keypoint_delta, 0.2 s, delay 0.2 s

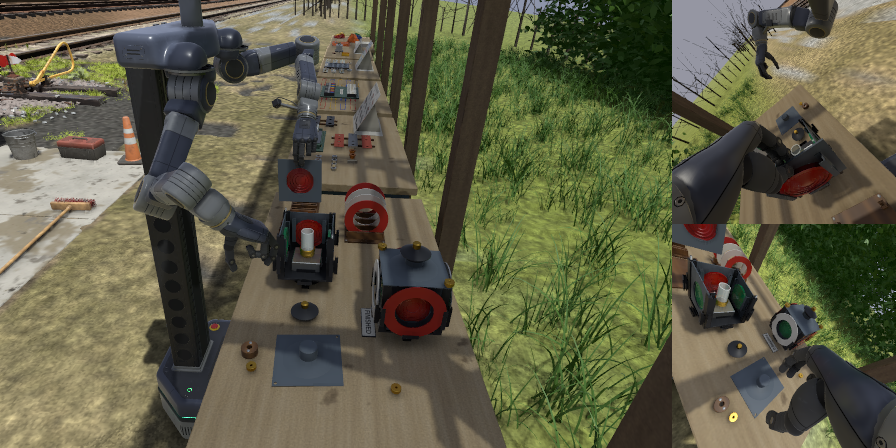R -165 540 785, 0 100 0, 88 0 47, 58, tips 15 10 124, 24 83 125, 6 83 125, -10 40 66, -21 39 59. L -94 501 1303, 0 100 -10, 3 10 99, 0, tips 15 -40 123, 23 -51 125, 6 -51 124, -10 -43 56, -22 -42 51. Base. Camera 841, 2 48 87, 100 -5 0

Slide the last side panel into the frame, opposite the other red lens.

R500500499504500503496500499t500500500i500500500m500500500r500500500l500500500 L515465403501500501501500501t511447458i492528482m498525481r500501500l500500500 B500500500
